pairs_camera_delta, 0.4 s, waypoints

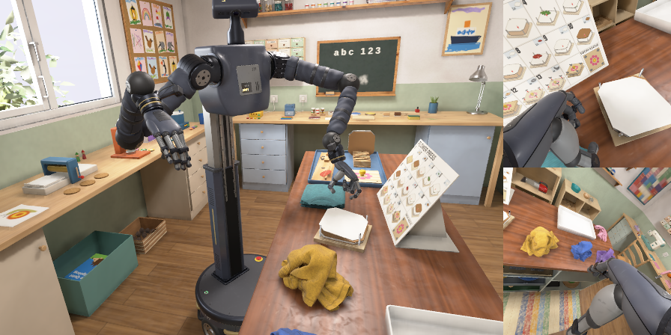R -209 -22 855, 5 94 34, 69 21 -69, 96, tips 15 -12 123, 21 106 124, 4 106 125, -13 107 122, -28 104 102. L 352 111 1229, -29 95 7, -90 -30 31, 36, tips 15 -11 112, 15 -82 113, 6 -43 74, -10 -40 66, -21 -39 59. Base. Camera 629, -5 -94 -34

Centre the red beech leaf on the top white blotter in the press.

R: position x=+0 y=+0 z=+0 thumb thumb_x=+0 thumb_y=+0 thumb_z=+0 | L: position x=-7 y=+5 z=+14 rotation rx=-0.4 ry=+25.3 rz=-6.8 grip=-1 thumb thumb_x=-1 thumb_y=+0 thumb_z=+0 index index_x=+0 index_y=+0 index_z=+0 middle middle_x=+0 middle_y=+0 middle_z=+0 ring ring_x=+0 ring_y=+0 ring_z=+0 little little_x=+0 little_y=+0 little_z=+0 | base forward=+0 left=+0 turn_left=+0.0
